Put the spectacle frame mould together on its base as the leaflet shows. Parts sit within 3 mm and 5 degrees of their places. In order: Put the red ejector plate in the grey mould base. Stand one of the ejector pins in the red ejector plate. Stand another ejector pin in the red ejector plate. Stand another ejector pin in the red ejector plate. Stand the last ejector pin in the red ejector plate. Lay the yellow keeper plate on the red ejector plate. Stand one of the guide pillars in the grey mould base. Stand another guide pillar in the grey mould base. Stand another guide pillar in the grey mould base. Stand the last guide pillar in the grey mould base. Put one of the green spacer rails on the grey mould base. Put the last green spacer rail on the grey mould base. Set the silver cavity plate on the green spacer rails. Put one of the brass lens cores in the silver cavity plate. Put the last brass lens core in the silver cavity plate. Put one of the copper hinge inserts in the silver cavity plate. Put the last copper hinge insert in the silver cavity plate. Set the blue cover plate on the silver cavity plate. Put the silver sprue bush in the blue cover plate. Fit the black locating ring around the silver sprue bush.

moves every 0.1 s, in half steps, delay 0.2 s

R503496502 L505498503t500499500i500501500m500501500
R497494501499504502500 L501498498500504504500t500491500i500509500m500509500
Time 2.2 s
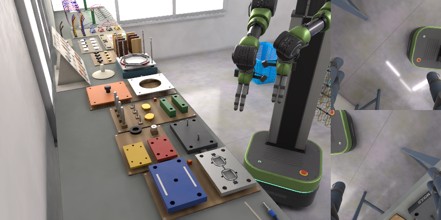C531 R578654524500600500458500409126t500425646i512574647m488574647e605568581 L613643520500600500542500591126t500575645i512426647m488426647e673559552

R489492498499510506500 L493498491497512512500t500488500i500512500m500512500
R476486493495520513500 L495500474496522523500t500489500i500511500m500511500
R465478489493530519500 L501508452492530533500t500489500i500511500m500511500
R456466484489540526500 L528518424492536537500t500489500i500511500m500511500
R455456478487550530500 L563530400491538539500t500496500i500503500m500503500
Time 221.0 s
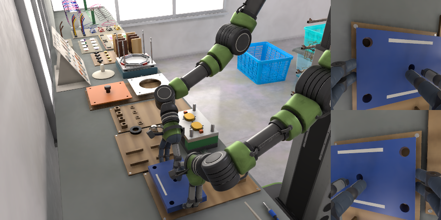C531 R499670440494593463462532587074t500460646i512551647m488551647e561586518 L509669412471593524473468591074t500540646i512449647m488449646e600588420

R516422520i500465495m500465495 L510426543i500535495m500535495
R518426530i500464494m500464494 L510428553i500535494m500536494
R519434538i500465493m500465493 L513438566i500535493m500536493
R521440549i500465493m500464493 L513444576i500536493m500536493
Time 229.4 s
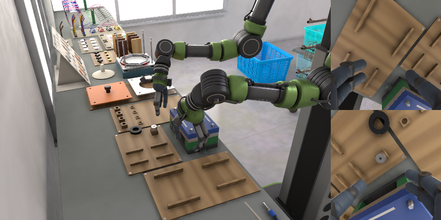C531 R489654509496599489521512597061t500460646i512538647m488539647e580599544 L514643439495600503424494565061t500540646i512461647m488461646e614598439

R484552489513532495500
R493544494511524496500
R496528497507516497500
R500516498504508499500
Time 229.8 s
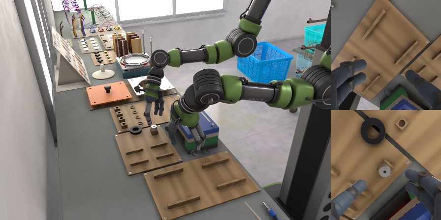C531 R482664506501600501543499590061t500460646i512538647m488539647e574596540 L510642432500600500418500557061t500540646i512461647m488461646e610596437

hold
hold
hold
hold
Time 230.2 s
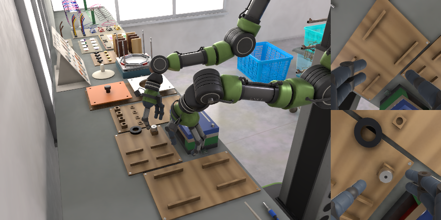C531 R482668505502600504549496587061t500460646i512538647m488539647e572596539 L510642431500600500418500557061t500540646i512461647m488461646e610596437

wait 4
R502504500t500506500i500494500m500494500
R502508500t500512500i500488500m500488500
R502512502t500512500i500488500m500488500
R502514502t500504499i500497499m500497499
R500514500t500503500i500497500m500497500
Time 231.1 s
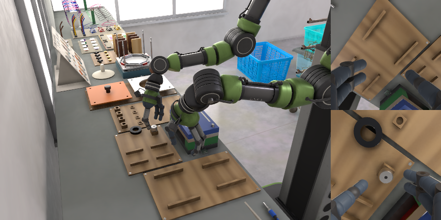C531 R482668505502600504549496587051t500465646i512534647m488534647e572596539 L510642431500600500418500557061t500540646i512461647m488461646e610596437

R502514500t500503499i500498499m500497499
R502514500t500507499i500494499m500494499
R502512500t500501500i500499500m500499500
R502514500t500503500i500497500m500497500
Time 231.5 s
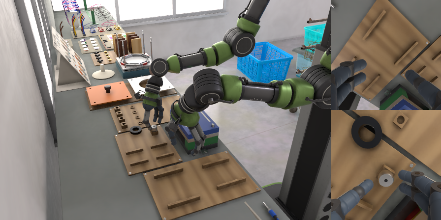C531 R482671505502600504549496587038t500472645i512527646m488527647e572596539 L510642431500600500418500557061t500540646i512461647m488461646e610596437

R502512500t500498501i500501501m500501501
R502510500
R502504500
Rm500501500
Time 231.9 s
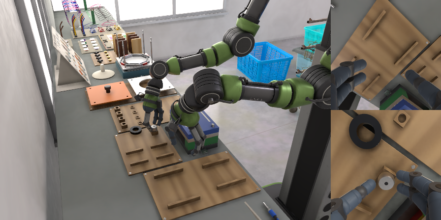C531 R482673505502600504549496587032t500475645i512525646m488524646e571595539 L510642431500600500418500557061t500540646i512461647m488461646e610596437

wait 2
Rt500505500i500495500m500494500
hold
Rt500506500i500495500
Rt500505500i500495500m500494500
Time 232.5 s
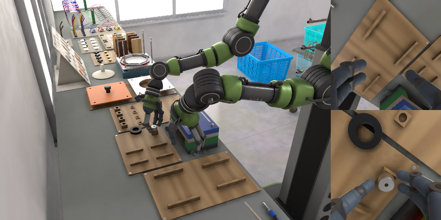C531 R482674505502600504549496587033t500474646i512525647m488525647e571595539 L510642431500600500418500557061t500540646i512461647m488461646e610596437

Rt500505500i500495500m500494500
Rt500501500i500495500m500499500
Ri500494499
Rt500506498i500497499m500494498
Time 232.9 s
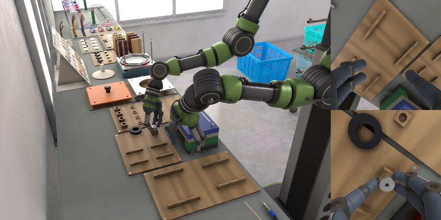C531 R482674505502600504549496587021t500480646i512519647m488519647e571595539 L510642431500600500418500557061t500540646i512461647m488461646e610596437

Rt500512496i500495498m500491497
Ri500495498m500491497
R502494500i500494497
R502484500i500493497m500491497 L504498499
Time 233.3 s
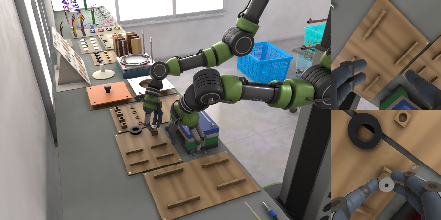C531 R482674505502600504549496587020t500481646i512517647m488518647e571595539 L510642431500600500418500557061t500540646i512461647m488461646e610596437

R502474500
R502468500m500490497
R502462498t500511496
R502458498t500512496i500492498
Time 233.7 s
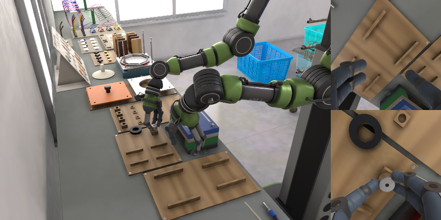C531 R482673505502600504549496587019t500481646i512517646m488518647e571595539 L511642431500600500418500557061t500540646i512461647m488461646e610596437

R509448498t500513495i500491497m500489496
R517436497t500514495m500488496
R531428496500502500500
R544430495t500513495
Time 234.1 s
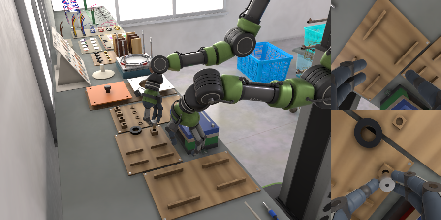C531 R482666505502600504549496587019t500482645i512517646m488518647e573596539 L511642431500600500418500557061t500540646i512461647m488461646e610596437

R559436492
R569448492
R580458490
R588466487
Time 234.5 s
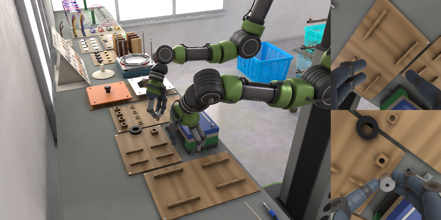C531 R486657505502600503550496586018t500482645i512517646m488518647e579598540 L511642431500600500418500557061t500540646i512461647m488461646e610596437

R603472484
R616474483
R622480484
R613486486
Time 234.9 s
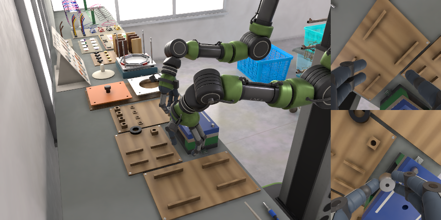C531 R500650503501600504550496586018t500482645i512517646m488518647e591601542 L511642431500600500418500557061t500540646i512461647m488461646e610596437

R590496488
R563510492
R536516495
hold
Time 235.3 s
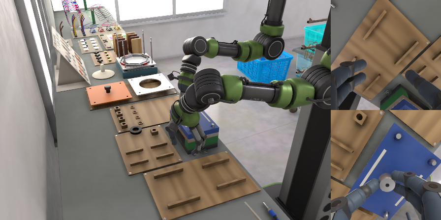C531 R518648500501600504550496586018t500482645i512517646m488518647e605603547 L511642431500600500418500557061t500540646i512461647m488461646e610596437

hold
hold
hold
hold
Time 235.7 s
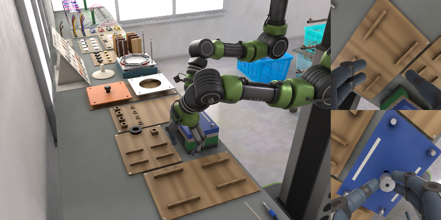C531 R522650499502600504550496586018t500482645i512517646m488518647e608603548 L511642431500600500418500557061t500540646i512461647m488461646e610596437

R504502501498500498500
R502506500499500496500
R502510502
R502512502
R502512500
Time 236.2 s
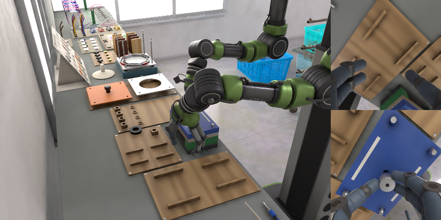C531 R523650499503600503550496586018t500482645i512517646m488518647e608603548 L511642431500600500418500557061t500540646i512461647m488461646e610596437

R502512500
R502512500
R502512500
R502512500
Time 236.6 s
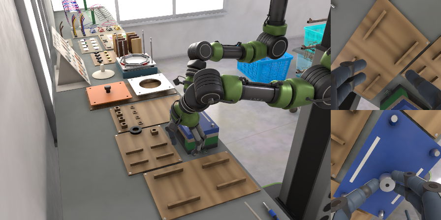C531 R522653500504600503550495586018t500482645i512517646m488518647e608603548 L511642431500600500418500557061t500540646i512461647m488461646e610596437

R502512500
R502510500
R502510500
R502510500
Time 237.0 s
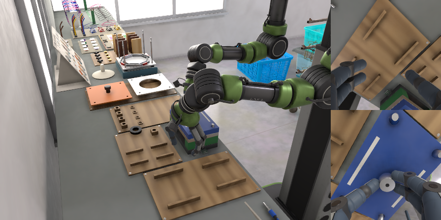C531 R522655500504600503550495586018t500482645i512517646m488518647e608603548 L511642431500600500418500557061t500540646i512461647m488461646e610596437

R502512500
hold
hold
hold
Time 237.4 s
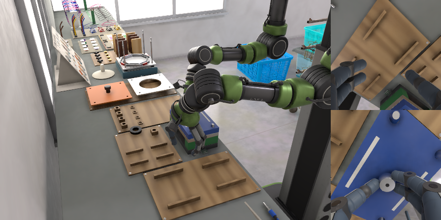C531 R522657500504600503550495586018t500482645i512517646m488518647e608603548 L511642431500600500418500557061t500540646i512461647m488461646e610596437

R502502500t500509497i500493498m500490497
Rt500503499i500497499m500497499
Rt500499500i500501500m500501500
R502500500t500498500i500502500m500502500
R502490500t500497500i500503500m500503500
R502476500t500495500i500504500m500504500
R498462502t500487500i500512500m500511499
R491452502t500482500i500518500m500517499
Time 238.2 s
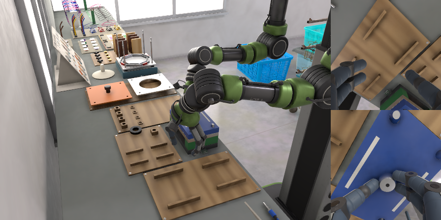C531 R522657500504600503550495586022t500481645i512519647m488521647e608603548 L511642431500600500418500557061t500540646i512461647m488461646e610596437

R473458505500502500500
R453468509500504500500m500508500
R426486514500506502500
R403500517500506502500
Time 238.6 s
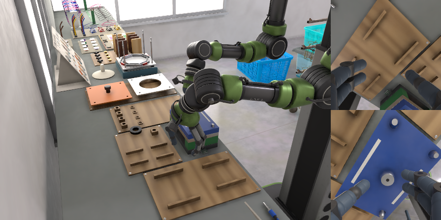C531 R521651500504600503550496586054t500464645i512535647m488535647e607603548 L511642431500600500418500557061t500540646i512461647m488461646e610596437

R381512521500508502500
R371520523500510502500
R365524523499510504500
R365526523497510504500
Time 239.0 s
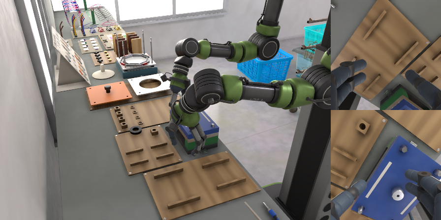C531 R507650502504600503553496585060t500461645i512538647m488538647e596602544 L511642431500600500418500557061t500540646i512461647m488461646e610596437

R373526523497508504500
R383526521497508504500
R396530520499508504500
R407536518499508504500
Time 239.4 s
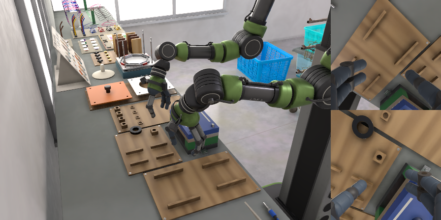C531 R486654506503600501558497582060t500461645i512538647m488538647e578598541 L511642431500600500418500557061t500540646i512461647m488461646e610596437

R422542515499506504500
R434550511499506504500
R449556508499506504500
R464560507
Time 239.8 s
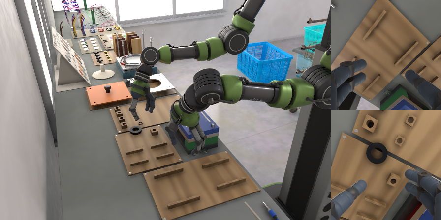C531 R470660508502600501561498579060t500461645i512538647m488538647e564592539 L511642431500600500418500557061t500540646i512461647m488461646e610596437

R478558506500504502500
R489550504500504502500
R498534502
hold
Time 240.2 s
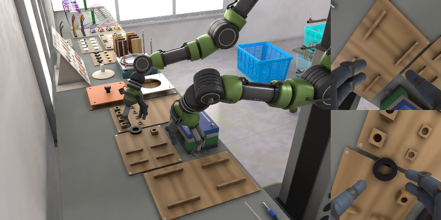C531 R463668510501600500563499578060t500461645i512538647m488538647e554586538 L511642431500600500418500557061t500540646i512461647m488461646e610596437

R502504500
hold
hold
hold
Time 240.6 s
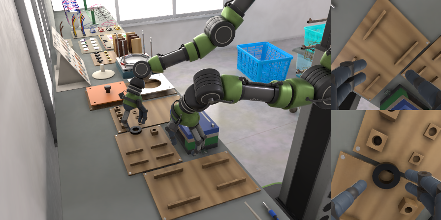C531 R461674510500600500564500577060t500461645i512538647m488538647e551584538 L511642431500600500418500557061t500540646i512461647m488461646e610596437

hold
hold
R504496499
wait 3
R502510498
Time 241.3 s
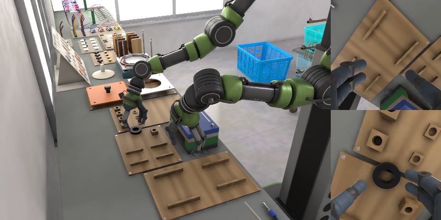C531 R461674510500600500564500577060t500461645i512538647m488538647e551584538 L511642431500600500418500557061t500540646i512461647m488461646e610596437

R502522498
R502528498
R502528500
R504518501
R504510501
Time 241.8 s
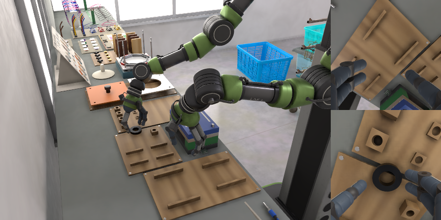C531 R461676510500600500564500577060t500461645i512538647m488538647e549582537 L511642431500600500418500557061t500540646i512461647m488461646e610596437

hold
hold
hold
hold
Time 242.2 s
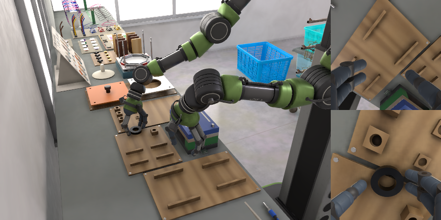C531 R461680510500600500564500577060t500461645i512538647m488538647e546580537 L511642431500600500418500557061t500540646i512461647m488461646e610596437

Rt500505500i500495500m500495500 L502500500
hold
Rt500505500i500495500m500495500
Rt500505500i500495500m500495500 L502498500
Rt500505500i500495500m500495500
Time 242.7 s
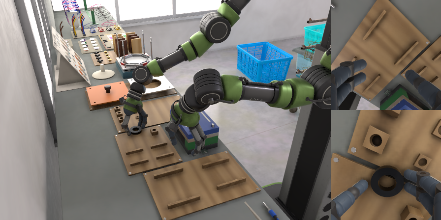C531 R461680510500600500564500577054t500464645i512535647m488535647e546580537 L511642431500600500418500557061t500540646i512461647m488461646e610596437

Rt500505500i500495500m500495500
Rt500505500i500495500m500495500
Rt500503499i500498499m500498499
Rt500507498i500494498m500494498
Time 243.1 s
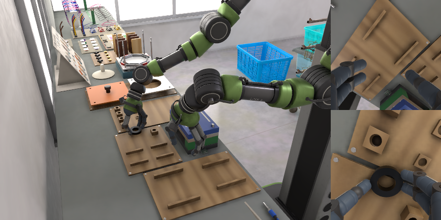C531 R461680510500600500564500577045t500469645i512531647m488531647e546580537 L511642431500600500418500557061t500540646i512461647m488461646e610596437

Rt500512497i500490498m500490498
R502490498t500513497i500490498m500490498
R504478499t500513497i500490498m500489498
R506460499
R510442500
R518428500
